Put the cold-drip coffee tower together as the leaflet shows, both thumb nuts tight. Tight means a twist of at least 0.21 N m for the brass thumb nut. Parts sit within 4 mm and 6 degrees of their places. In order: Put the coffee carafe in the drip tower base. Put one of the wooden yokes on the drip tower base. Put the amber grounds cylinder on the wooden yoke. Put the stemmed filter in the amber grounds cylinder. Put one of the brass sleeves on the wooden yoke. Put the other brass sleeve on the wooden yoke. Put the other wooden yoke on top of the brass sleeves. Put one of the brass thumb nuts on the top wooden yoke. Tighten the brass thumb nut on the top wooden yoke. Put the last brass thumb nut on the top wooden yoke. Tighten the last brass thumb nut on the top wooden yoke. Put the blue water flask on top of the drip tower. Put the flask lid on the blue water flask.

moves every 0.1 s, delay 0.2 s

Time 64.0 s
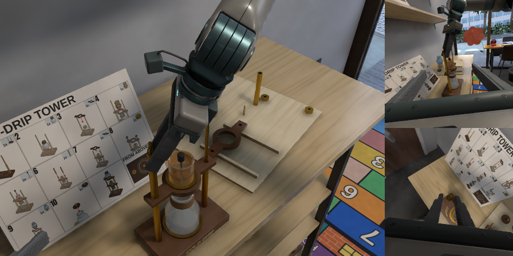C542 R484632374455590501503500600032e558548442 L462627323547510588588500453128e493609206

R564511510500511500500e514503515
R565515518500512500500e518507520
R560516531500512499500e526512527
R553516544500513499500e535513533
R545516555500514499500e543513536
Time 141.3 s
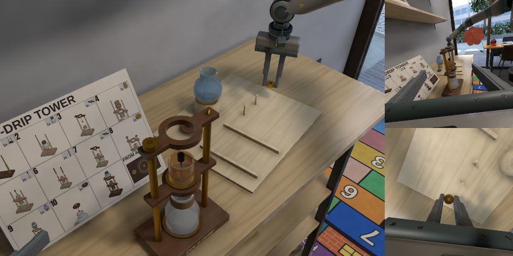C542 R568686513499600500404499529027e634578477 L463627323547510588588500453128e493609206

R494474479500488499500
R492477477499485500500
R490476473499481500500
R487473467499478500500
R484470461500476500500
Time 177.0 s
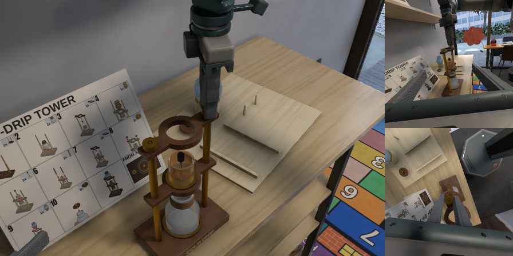C542 R509623398500600500519500402025e572545455 L462627323547510588588500453128e493609206

R502499500500562500500e499491497
R502499500500568500500
R502499500500570500500
R502499500500571500500e499487495
R502500500500571500500
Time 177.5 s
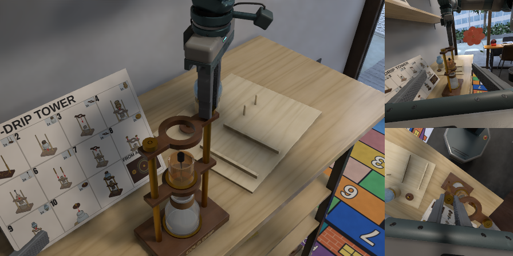C542 R509623398500600500453500412025e572542454 L462627323547510588588500453128e493608206

R502500500500571500500
R502500500500571500500
R502500500500572500500e499486494
R502500500500572500500
R502500500500572500500
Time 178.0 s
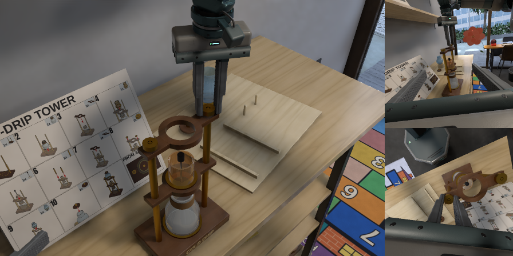C542 R509623398500600500402500482025e573537453 L462627323547510588588500453128e493609206

R502500500500571500500e498485492
R502500500500571500500
R502500500500571499500
R502500500500571499500
R502500500500571499500e497482489
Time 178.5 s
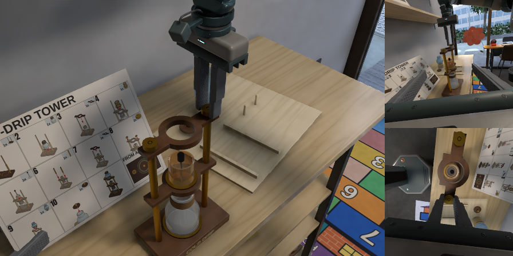C542 R509623398499600500432500574025e573531450 L462627323547510588588500453128e493609206

R502500500500571500500
R502500500500572500500
R502500500500572500500
R502500500500572500500e497480485
R502500500500571500500
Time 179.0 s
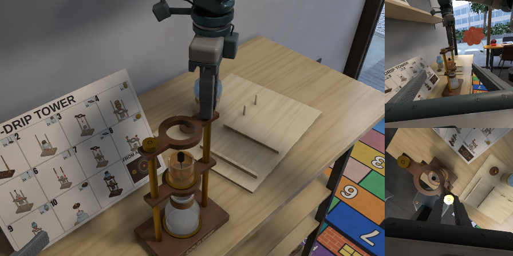C542 R509623398500600500536500593025e572523447 L462627323547510588588500453128e493609206

R502500500500571500500
R502500500500567499500
R502500500500549499500
R502500500500528500500
hold
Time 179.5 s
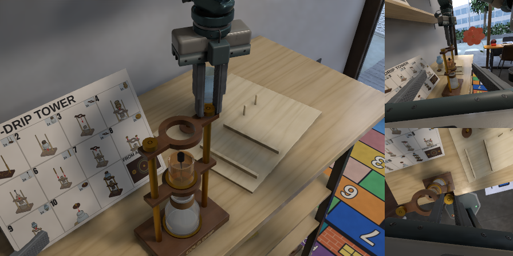C542 R509623398500600500597500523025e572515441 L462627323547510588588500453128e493609206

R501500501500505500500
hold
hold
hold
R502499501500514500500
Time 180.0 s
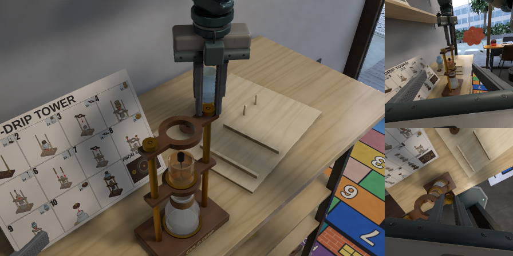C542 R509623398500600500600500508025e572513439 L462627322547510588588500453128e493609206

R502499501500525500500
R502499500500524500500
hold
hold
hold
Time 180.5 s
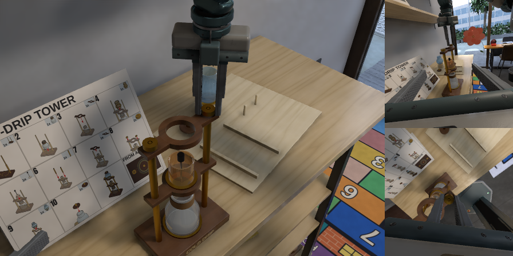C542 R509623398500600500599500487027e571511437 L462627323547510588588500453128e493609206

hold
hold
R502499501500501500511
hold
hold
R501499500
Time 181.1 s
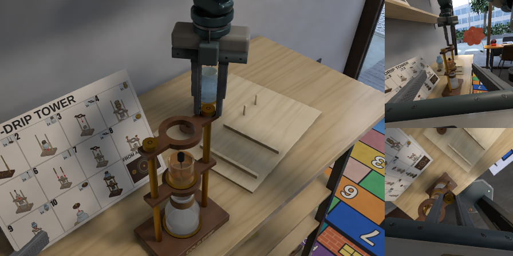C542 R509623398500600500599500484038e571511437 L462627323547510588588500453128e493609206

hold
hold
hold
R502493500
R502487501
R502482505501499500500e506491498
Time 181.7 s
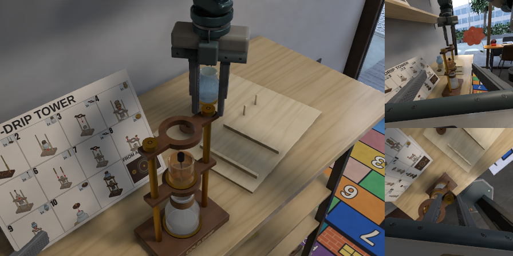C542 R509623398500600500599500483038e571511437 L462627323547510588588500453128e493609206

R503483511502498501500
R503492523503494501500
R504502536505491502540
R505513550507487502540e512517525
R505520561508484503528e515526532
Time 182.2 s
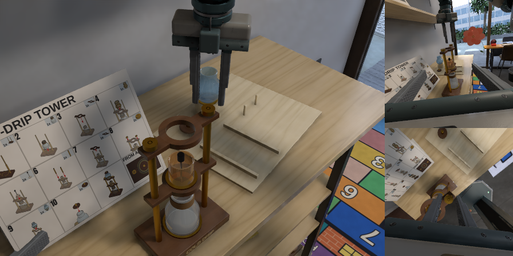C542 R510618401499600502599501486038e574507437 L462627322547510588588500453128e493609206

R505523567509483503500e519534539
R505525569509482503500e522539541
R506524569510482503500e525544542
R505524569510482503500e526540537
R505524569510483504500e528540534
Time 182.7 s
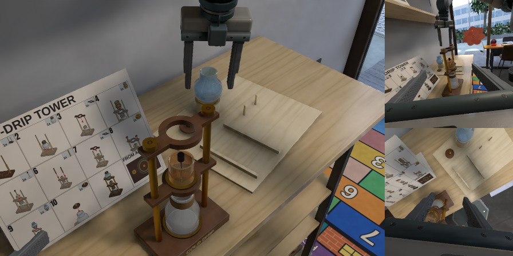C542 R511625425495599511600504507080e582517450 L462627323547510588588500453128e493609206

R505525569510483504500e529539531
R505525569510483504500e529538528
R505524569511482504500e532540527
R505524569511482503500e530537523
R505524569510482503500e529532519
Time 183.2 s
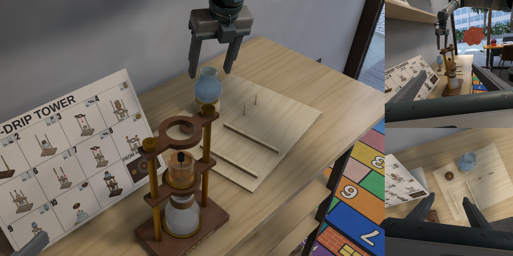C542 R513634450487597521595506530080e594533465 L462627323547510588588500453128e493609206

R504524569510483504500e529533517
R505524567510483504500e530536516
R504523562509484504500
R504522554509485503500
R503520538507488503500
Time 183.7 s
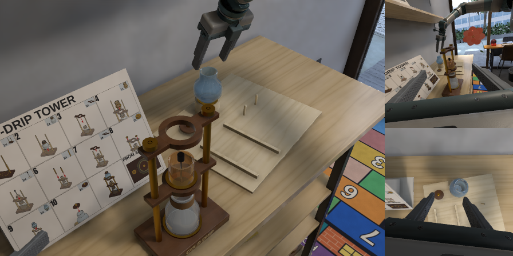C542 R514646481476592530583503556080e607547473 L462627323547510588588500453128e493609206

R502518522505491502500
hold
R501506503
hold
R501500500
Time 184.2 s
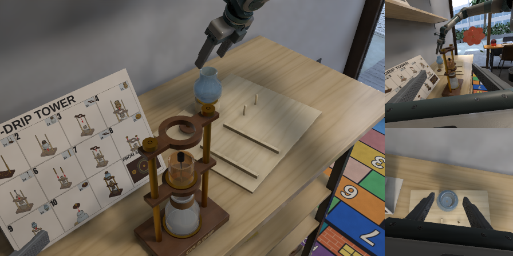C542 R515654496468589533573500569080e613556475 L462627323547511588588500453128e493609206

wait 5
R501499499
hold
hold
R501503500
R500508501
R499517503
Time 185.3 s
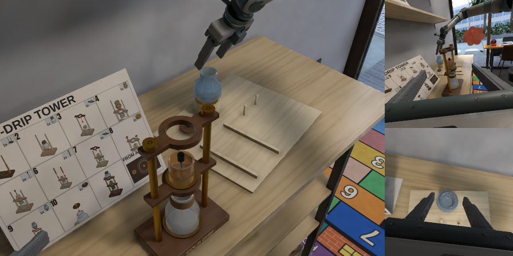C542 R515654496468589534572500569080e613556475 L462627323547510588588500453128e493609206

R498524504
R499527503e488516498
R500526501501500501500
R501521500
R502516500
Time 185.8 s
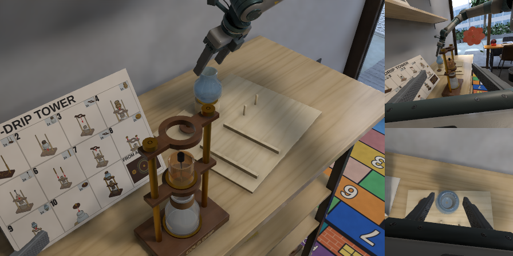C542 R514660497468589533572500569080e611561475 L462627323547510588588500453128e493609206

R502509500
R501504500
hold
hold
hold
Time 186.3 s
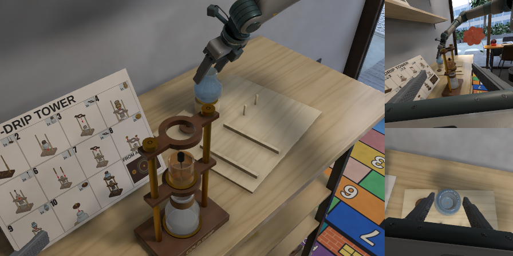C542 R514668497467588534572500569080e609564475 L462627323547510588588500453128e493609206

R501499500500500500460
R502499500500500500460
R502499500500500500460
R501499500500500500460
R501498500500500500490
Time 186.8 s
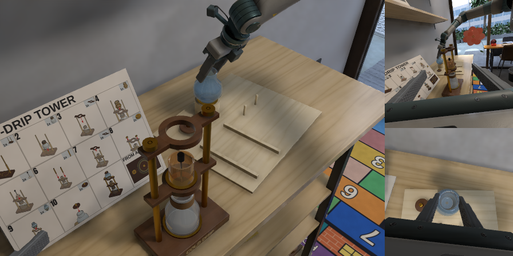C542 R514668497467588534572500569053e609564475 L462627323547510588588500453128e493609206

R501493500500500500490
R501486500500500500490
R501474500
R502463499e504477500
R501455497
R500451493
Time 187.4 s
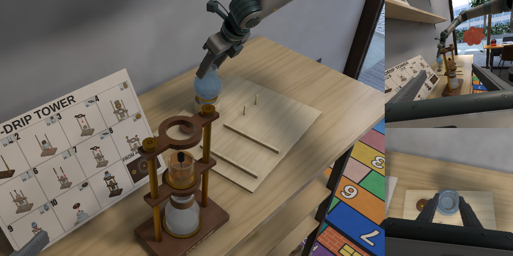C542 R514663497468588534572500569053e610563475 L462627323547510588588500453128e493609206

R496452481500497500500
R492454468500494500500
R489456456500493500500e495475495
R488456448500493500500e490473493
R488457444500492500500e489473492
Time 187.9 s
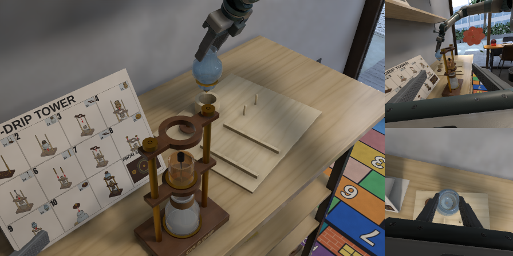C542 R513647492467588533571500571053e613552475 L462627323547510588588500453128e493609206

R488458443500490500500e488473491
R489458443500488500500e488473490
R488458442499487500500e487473489
R489458442499487500500e486474488
R489458442499488500500e485474487
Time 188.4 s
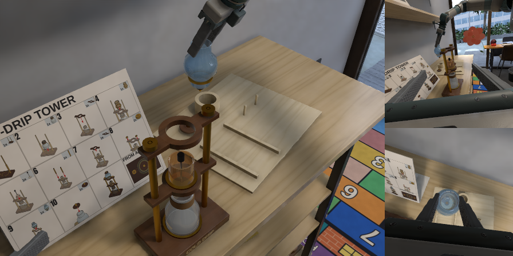C542 R506628468462588529560500580053e609540472 L462627323547510588588500453128e493609206

R489457442500488500500e483474486
R489457443500489500500e482473484
R489457443500489500500e480473482
R490458443500489500500e481473481
R490458443500489500500e481474480
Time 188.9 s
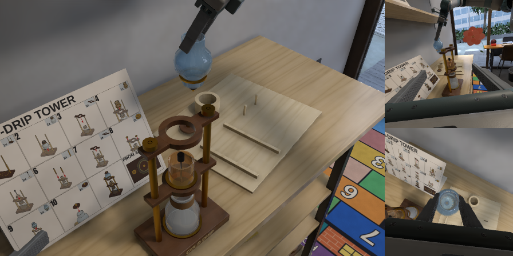C542 R501611444458588522545500589053e603529466 L462627323547510588588500453128e493609206

R490459442500489501500e480475479
R490459441500487501500e480476478
R491460440500487500500e480477477
R492462439499487500500e479478476
R494465438499488500500e478478474
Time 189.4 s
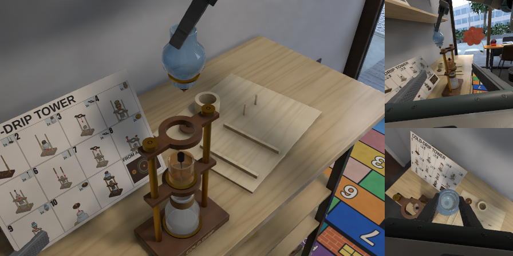C542 R495594421455588515530499595053e596518458 L462627323547510588588500453128e493609206

R497471440499490500500
R500480444500492501500
R504494450500493501500
R507509456500494500500
R507523469
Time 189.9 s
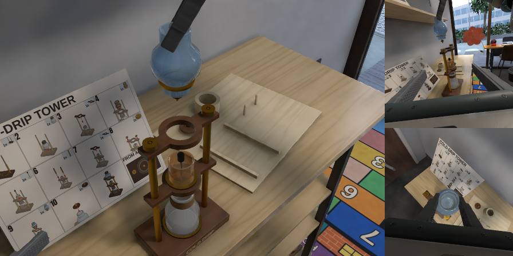C542 R492583397454588508516500599053e587509448 L462627322547510588588500453128e493608206

R505532482
R504532493e486514500
R503526498e490512501
R503515499e494507501
Re497504500
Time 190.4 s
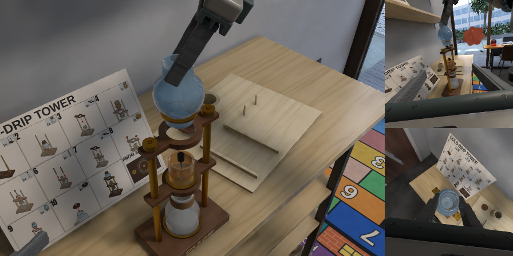C542 R494593386453588506512500599053e580510444 L462627323547510588588500453128e493609206

R502501499500499501500
hold
hold
hold
R502502501
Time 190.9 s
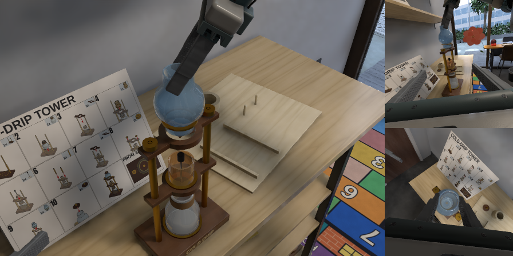C542 R494596386453588505511500599053e579512444 L462627322547510588588500453128e493609206

R502507501
R502512501
R502515500
R502515500
R502512500
R502507500
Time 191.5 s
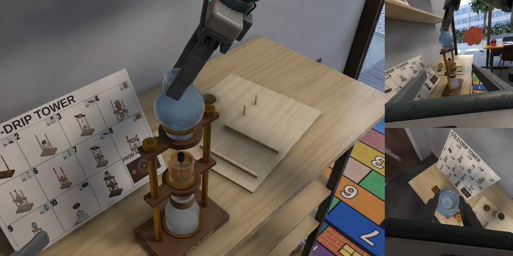C542 R494599386453588505511500599053e578514445 L462627323547510588588500453128e493609206

R502503500500500500517
hold
hold
hold
hold
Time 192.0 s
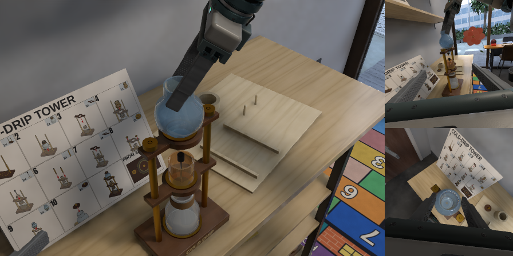C542 R494603386453588505511500599070e577516445 L462627323547510588588500453128e493609206

hold
hold
hold
R503499501
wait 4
R505493500
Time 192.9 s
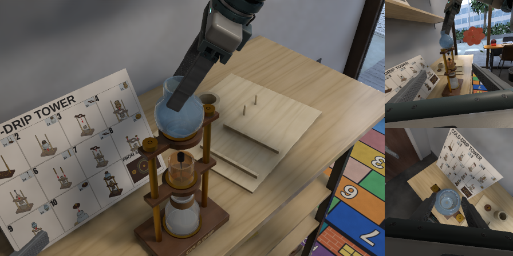C542 R494603387453588505511500599070e577516446 L462627323547510588588500453128e493609206

R509486500e506490498
R516474501500501500500e515482499
R523465503500502500500e523477501
R527465508500503500500
R528470517500504500500
R526485532500506500500
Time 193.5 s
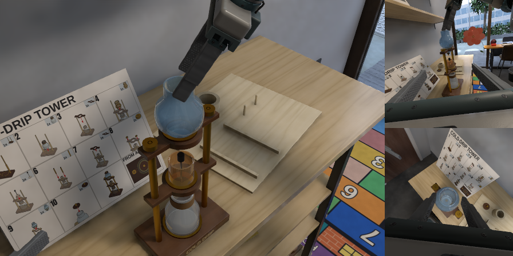C542 R498596387453588506512500599070e581511446 L462627323547510588588500453128e493609206

R523500547500508499500e534506524
R519514557500508499500e533516529
R515525561500508499500e531523531
R511534560500507500500e525530529
R506541557500507500500e519534527
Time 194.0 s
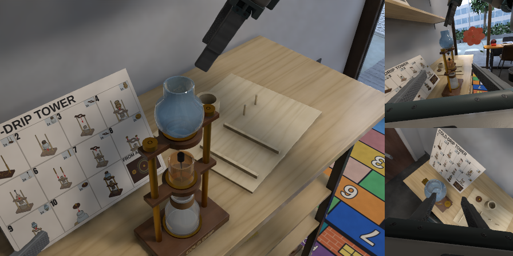C542 R507591400454588510520500598070e596510453 L462627323547510588588500453128e493609206

R503547554500507500500e512536523
R500551551500508500470
R499553548501509500500
R497555546501509500500
R496556544501509500500e496539513
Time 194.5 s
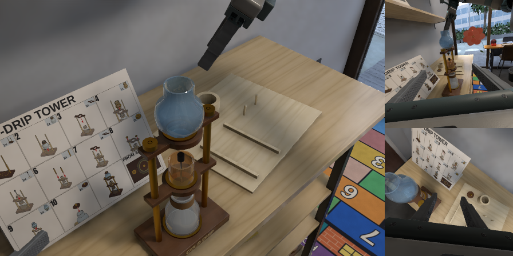C542 R510606421455588513529500596066e604523464 L462627323547510588588500453128e493609206

R495558542500509500500e495539511
R495558541500509501500e494539509
R494559540500508501500e492540507
R494559540501508501500e492540506
R493559540501507500500e490540504
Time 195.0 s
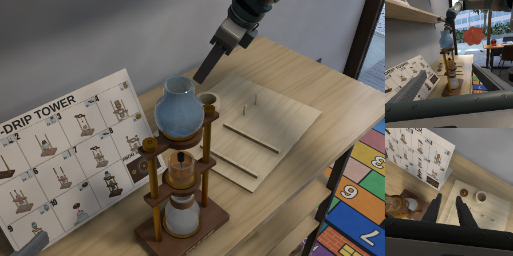C542 R507631441458589519542500591040e603539470 L462627323547510588588500453128e493609206

R493559540500507500500e491541503
R493559539500508500500e489542501
R493559539500508501500e490542500
R493558539501508501500e487542498
R493556536501507501500e487540496 Le499502502
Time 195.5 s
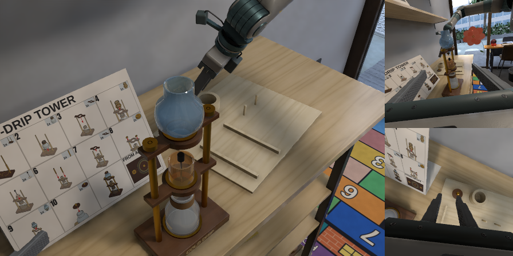C542 R504656458461589523551500586040e600555471 L462627323547510588588500453128e493609206

R494551531500506501500e486537494
R496540522500505501500
R499529513500504501500
R500516505
hold
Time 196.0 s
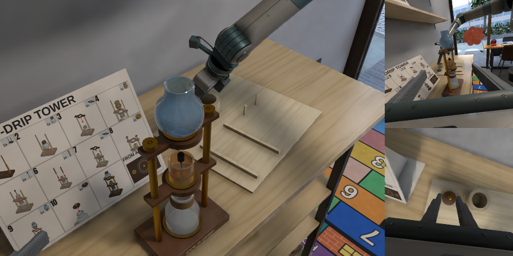C542 R501678472463589527559500581040e595570470 L462627323547510588588500453128e493608206

hold
R501500500
hold
hold
hold
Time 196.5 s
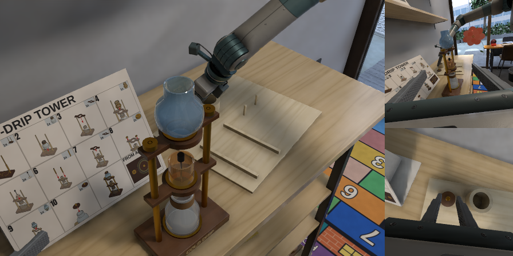C542 R501683473463589528561500580040e594574470 L462627323547510588588500453128e493608206

R500502501
R500507501
R498517502
R498525503
R498528503
R499526503e490519493
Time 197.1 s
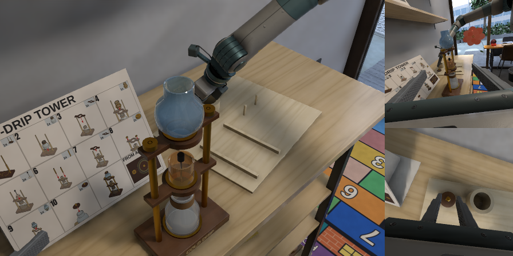C542 R500685473463589528561500579040e594576469 L462627323547510588588500453128e493608206

R500521501
R501515500
R502509500
hold
hold
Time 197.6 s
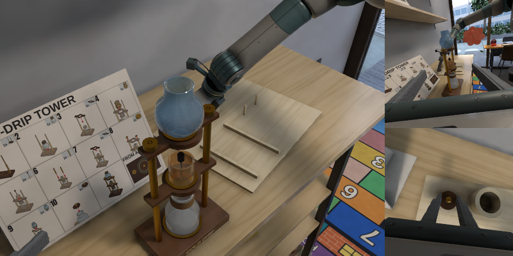C542 R499695474463589528561500580040e591583467 L462627323547510588588500453128e493608206

hold
hold
hold
R501499500500500500460
hold
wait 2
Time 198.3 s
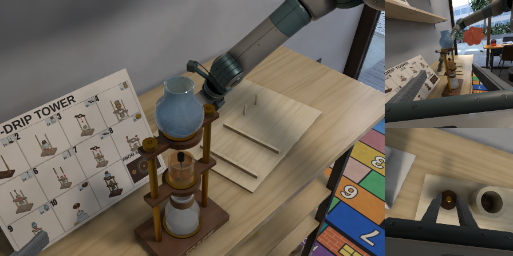C542 R500696474463589528561500580040e591584467 L462627323547510588588500453128e493608206

R501498500
R501493500
R501485498
R502470492500498500500
R502458484500497500500e504471506
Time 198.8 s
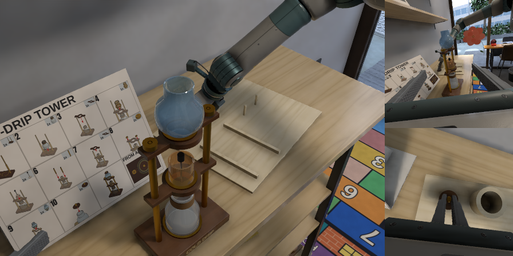C542 R499696474463589528561500580014e591583467 L462627323547510588588500453128e493609206

R503447475500495500500e504463506
R503441468500494500500e504457505
R503437465500493499500
R503436464500492499500
R503436464500492499500
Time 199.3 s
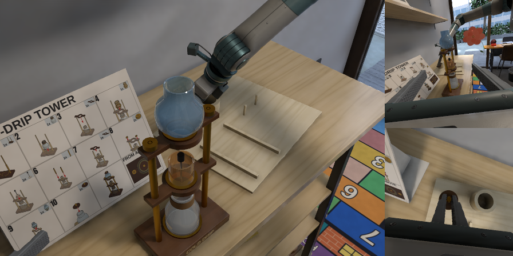C542 R500679467461588527557500582014e593572469 L462627323547510588588500453128e493608206

R502436463499492500500e502459498
R502437463499493500500e501457496
R501436463499493500500e500457494
R500436462500493500500e497457491
R499436462500492499500e497458490
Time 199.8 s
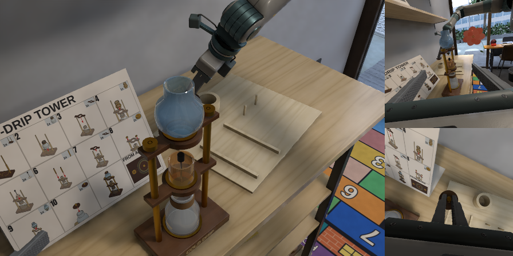C542 R500651451458588522547500588014e596554470 L462627323547510588588500453128e493609206

R499437462500492499500e498457489
R499436462499492500500e499459488
R499437462500492500500e498460486
R498437461500492500500e498461485
R498437461500492500500e497462483
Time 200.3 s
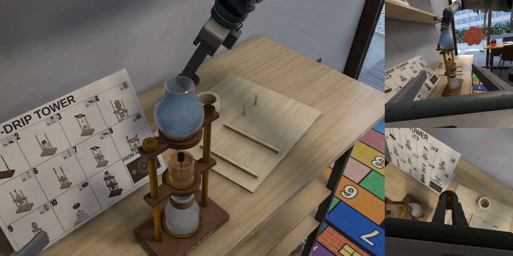C542 R499625436457588517537500593014e596537466 L462627323547510588588500453128e493609206

R497437460500491500500e497463482
R498439458499491500500e496465481
R498441456499490500500
R498445452499491500500
R498451447500491500500
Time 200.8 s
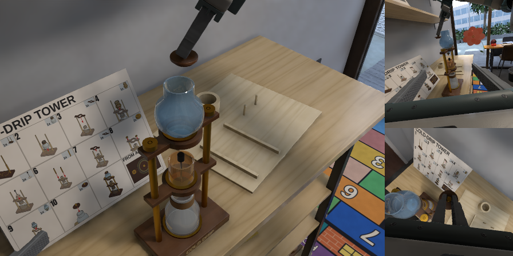C542 R497600419455588512526500597014e595521459 L462627323547510588588500453128e493609206

R498465443500492500500
R499480441500493500500e476480472
R500496445500494500500
R501507453500495500500
R502514467
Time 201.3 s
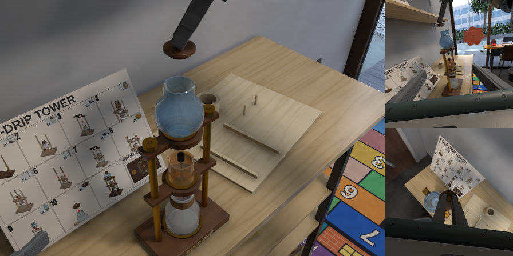C542 R495585397454588507515500599014e589510450 L462627322547510588588500453128e493609206

R502516482499498500500
R502512492
hold
hold
hold
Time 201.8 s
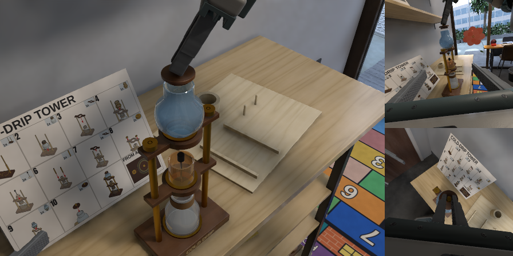C542 R495590386454589505511500599014e582509444 L462627323547510588588500453128e493609206

hold
R502504500501500501500
R502508500
R502511500501500500500
R502511500
